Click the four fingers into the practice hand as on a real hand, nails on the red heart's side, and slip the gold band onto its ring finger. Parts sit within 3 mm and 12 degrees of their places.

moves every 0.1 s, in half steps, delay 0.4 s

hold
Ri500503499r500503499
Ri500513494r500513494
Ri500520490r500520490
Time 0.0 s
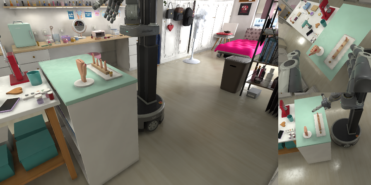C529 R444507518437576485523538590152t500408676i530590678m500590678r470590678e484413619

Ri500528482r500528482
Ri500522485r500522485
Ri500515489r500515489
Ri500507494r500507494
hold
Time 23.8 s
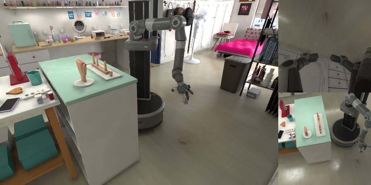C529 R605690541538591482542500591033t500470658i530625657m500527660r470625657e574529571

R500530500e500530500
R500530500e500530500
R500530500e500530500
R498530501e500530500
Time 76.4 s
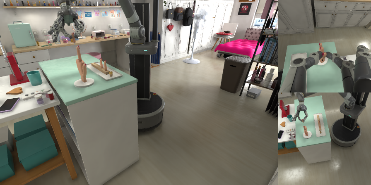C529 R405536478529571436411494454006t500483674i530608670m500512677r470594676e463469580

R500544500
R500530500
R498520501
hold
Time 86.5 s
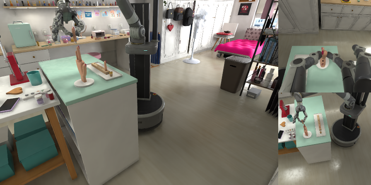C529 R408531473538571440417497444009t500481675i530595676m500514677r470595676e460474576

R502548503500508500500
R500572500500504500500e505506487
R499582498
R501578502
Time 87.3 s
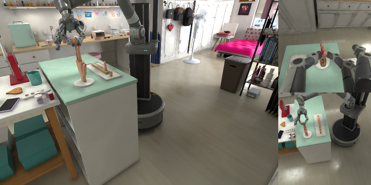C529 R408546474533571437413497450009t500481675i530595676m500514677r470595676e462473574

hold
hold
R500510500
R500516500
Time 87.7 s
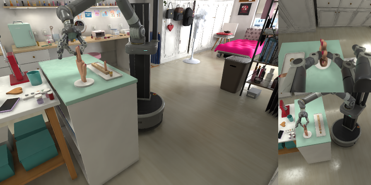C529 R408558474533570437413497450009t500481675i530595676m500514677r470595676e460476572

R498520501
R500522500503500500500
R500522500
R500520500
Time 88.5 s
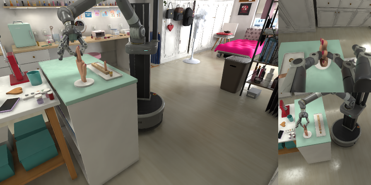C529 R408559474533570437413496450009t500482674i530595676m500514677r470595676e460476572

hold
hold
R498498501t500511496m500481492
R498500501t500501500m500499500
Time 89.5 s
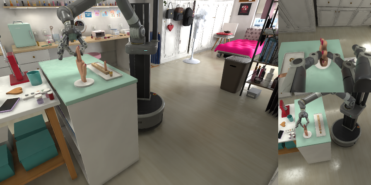C529 R408559474533571438413497450013t500480675i530595676m500516678r470595676e460476572

Rt500494500i500516489r500519487
Ri500512491r500513490
R500492500i500511491r500509492
R500476500i500507494r500505495
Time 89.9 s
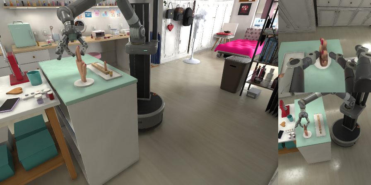C529 R408559474533571438413497450033t500470675i530607671m500527678r470606671e460476572

R500454500i500504496r500503497
R500428500
R506418508
R521428529500498500500i500501499r500501500
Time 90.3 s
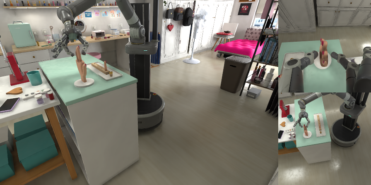C529 R408558474533571438413497450041t500467675i530621660m500531678r470622659e460475572

R536452548500494500500
R545492561500494500500
R549528566500494500500
R549546566502494499500
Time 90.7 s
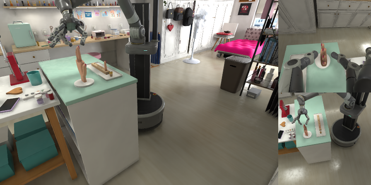C529 R409542475533571438413496450041t500467675i530624657m500531678r470624657e463472576

R546554563502494499500
R544560559502494499500
R543564558502494499500
R543564558502494499500
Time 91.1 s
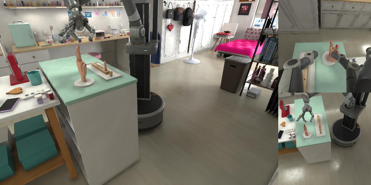C529 R419543489535571438415496447041t500467675i530624657m500531678r470625657e470464587

R542564556
R537566550500496500500
R530564540500496500500
R516556523
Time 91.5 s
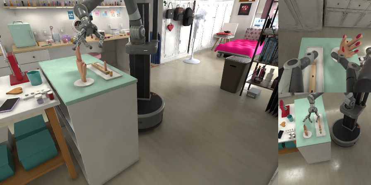C529 R429556503537571440417496444041t500467675i530624657m500531678r470625657e473460594

R507538510
R501518502
hold
hold
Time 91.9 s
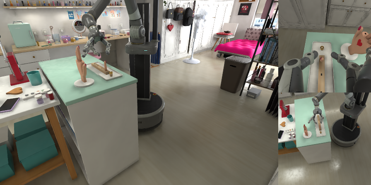C529 R436570513539570440419496442041t500467675i530624657m500531678r470625657e474459597

R500514500
R500530500501498502500
R500544500e488516469
R500548500
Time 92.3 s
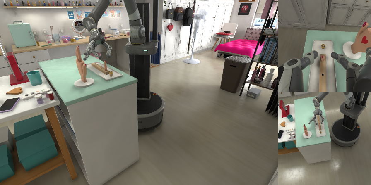C529 R437574513539570441419496442041t500467675i530624657m500531678r470625657e472460595

R502544499
R500536500
R500528500
R500520500
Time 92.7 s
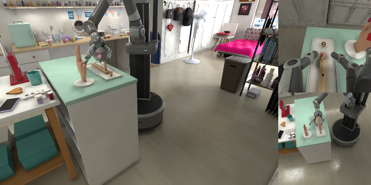C529 R437581513539571442419496441041t500467675i530624657m500531678r470625657e470462591

R500510503
hold
hold
hold
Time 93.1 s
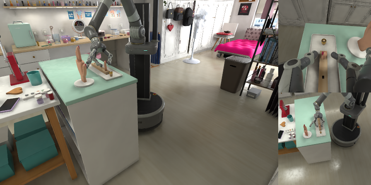C529 R437589513539571441419496441041t500467675i530624657m500531678r470625657e467465585

hold
R502502499t500503500m500496500
R500504497t500504500m500495500
hold
Rt500504500m500495500
Rt500504501m500495500
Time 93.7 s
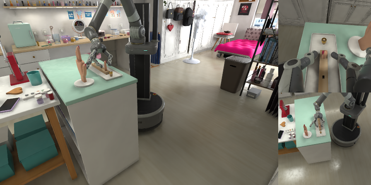C529 R437590513539571441419496441041t500467675i530624657m500531678r470625657e467466585

Rm500495500
Rt500504500m500495500
Rt500505500m500495500
Rt500505500m500495500
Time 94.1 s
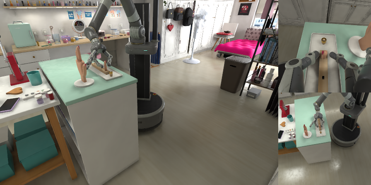C529 R437590513539571441419496441031t500471675i530624657m500525678r470625657e466466584

Rt500505500m500495500
Rt500505500m500495500
Rt500505500m500495500
R502496499t500501500m500499500
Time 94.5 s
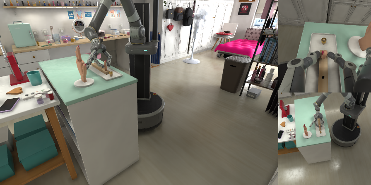C529 R437590513539571441419496441020t500475676i530624657m500519678r470625657e466466584

R502480499t500508497i500498502m500486494r500498502
R499458498t500517492i500495504m500473486r500495505
R495430489t500524489i500493506m500464480r500491508
R488412476t500523489i500492506m500466481r500491507
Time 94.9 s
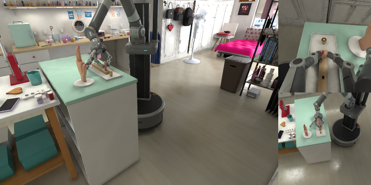C529 R437590513539571441419496441013t500480676i530624657m500516679r470625657e466466584

R484408463i500492506m500465481r500492506
R479410453i500492506r500492506
R476412448i500492505r500492505
R476412448499500498500i500492505r500492505
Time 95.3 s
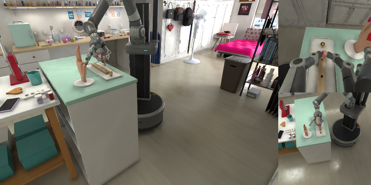C529 R436578511539571441419496441009t500481675i530619661m500514677r470618663e470463589

R477412450i500492505r500495503
R477412450i500492504r500494503
R475414447i500492504
R474418442i500493504r500495502
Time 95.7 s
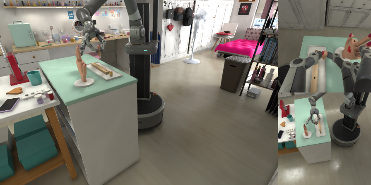C529 R431558501539571442419496441009t500481675i530610668m500514677r470608670e474460593

R470432433r500495502
R466444424i500496503r500495502
R462468414i500496502r500495502
R462490414
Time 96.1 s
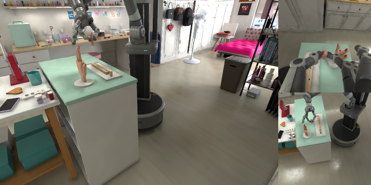C529 R426538489539571442419497441009t500481675i530600673m500514677r470601673e473462590

R470512436
R480522461
R489514484
hold
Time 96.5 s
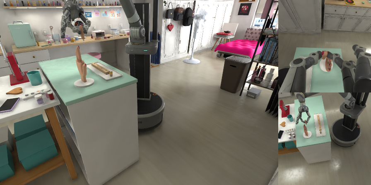C529 R419528472540571442419497441009t500482675i530595676m500514677r470596676e466469579

hold
hold
R502520499498504501500
R502540499498506501500
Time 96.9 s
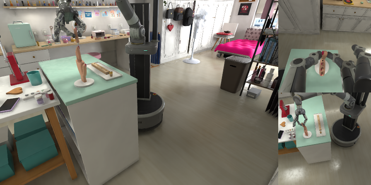C529 R415531464540571442419497441009t500482675i530594676m500514677r470595676e460477571

R503558500e510500493
R501572502
R498578501
R498574501
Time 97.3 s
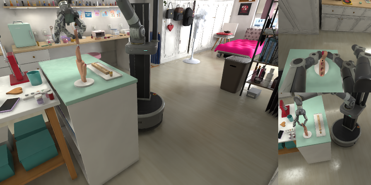C529 R415534464538570440418496443009t500482675i530594676m500514677r470595676e461476571

R498558501
R500542500
R501528502
R501518502
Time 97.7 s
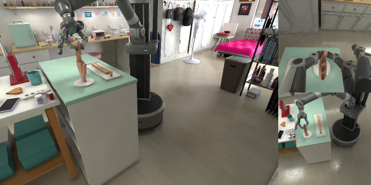C529 R415550464538570440418496443009t500482675i530594676m500514677r470595676e461477569

R500508500
hold
hold
R500510500
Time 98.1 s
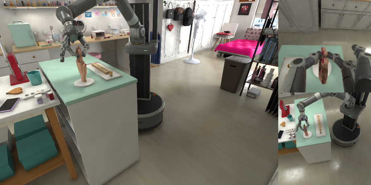C529 R415559464538570440418496443009t500482675i530594677m500514677r470595676e460479567

R500516500
R500520500
R500524500
hold
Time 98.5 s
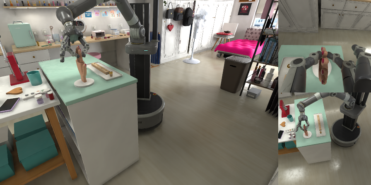C529 R415559464538570439418495443009t500482675i530594676m500514677r470595676e460479567

hold
R500512500
R500504500
R500500500
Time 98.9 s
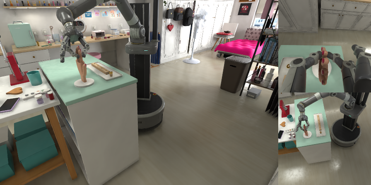C529 R415559464538570439418495443009t500482675i530594677m500514677r470595676e460479567

R500498500
hold
R500498500
hold
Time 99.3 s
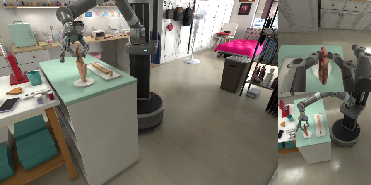C529 R415559464537570439418495444009t500482675i530594676m500514677r470595676e460479567

hold
hold
R502498499
R503496500
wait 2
R502498499t500512496m500481492
R502500499t500499500m500499500
Rt500499500m500501500
Rt500498500m500502500
Rt500497499m500503499
Rt500492500i500509496m500509500r500509496
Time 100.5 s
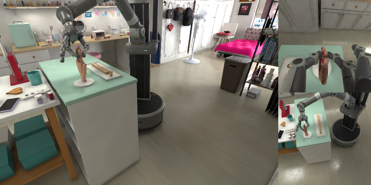C529 R415559464537571440418495443010t500481675i530594676m500514678r470595676e460479567

Rt500487500i500517491m500516500r500519490
Rt500490501i500517491m500512501r500520489
R498502504i500516489m500507500r500516489
Ri500514489r500512491
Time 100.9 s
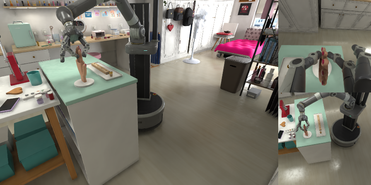C529 R415559464538570440418496443016t500478675i530594676m500518677r470595676e460479567

Ri500512491r500509492
Rt500499500
Ri500504497r500502498
Ri500501499r500505496
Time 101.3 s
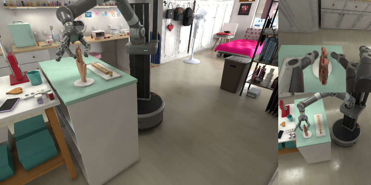C529 R415559464538570440418496443039t500468676i530614666m500531678r470616664e460479567

R500490500r500505496
R500470500r500504496
R500444500
R501420502
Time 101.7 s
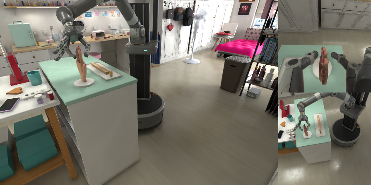C529 R415559464538570440418496443040t500467676i530624657m500531678r470620661e460479568

R515416514501500502500r500504496
R539432538r500503497
R559458556503500500500
R569482567504500502500
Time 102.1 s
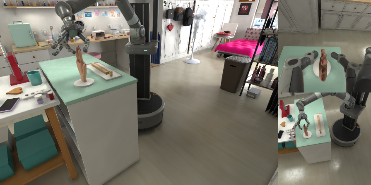C529 R415550464538570440418496443040t500467676i530624657m500531678r470622660e461478569

R571502570506500501500
R570512573506500501500r500503497
R565530565506500501500
R555556554506498501500
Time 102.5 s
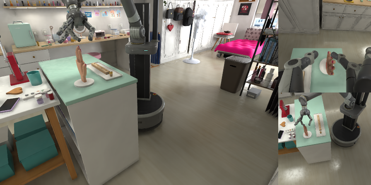C529 R424537474536571440417495444040t500467676i530624657m500531678r470620661e469468579

R544578542506498501500r500503497
R535590532
R526594523r500503497
R518598519503500500500r500507494
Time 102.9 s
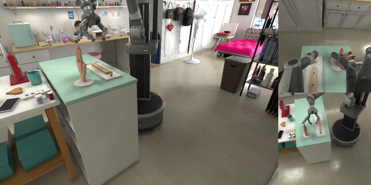C529 R439542489535573442417495445040t500467676i530624657m500531678r470619662e479459595

R514598517e492514461
R513596515501500502500
R510584510
R505564507
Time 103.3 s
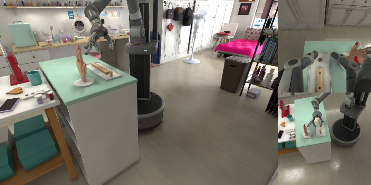C529 R446562495535575443417496444040t500467676i530624657m500531678r470617663e480458596

R500538503
R501516502
hold
R500498500
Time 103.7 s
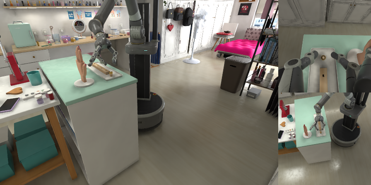C529 R449582498535575444417496444040t500467676i530624657m500531678r470625657e478462587

hold
hold
hold
R502498499
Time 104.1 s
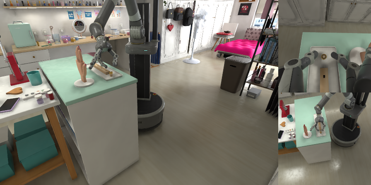C529 R449585498534575444417496444040t500467676i530624657m500531678r470625657e476463585

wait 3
R500516500
R500534500
R497542500
R498540501
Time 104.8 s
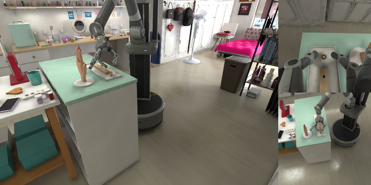C529 R449585498534575444417496444040t500467676i530624657m500531678r470625657e476463585

R498532501
R500522500
R500510500
hold
